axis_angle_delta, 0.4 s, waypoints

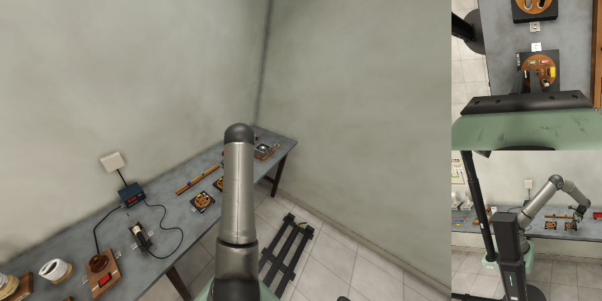R 406 -372 843, 1 37 -93, 100 0 1, 12. Base. Camera -7 86 1521, 55 -59 -58, -73 -68 0

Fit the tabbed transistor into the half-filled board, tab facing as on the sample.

position: -1.0 1.1 7.0; rotation: -0.95 -0.31 -0.07 13.4
base: 0.0 0.1 0.0
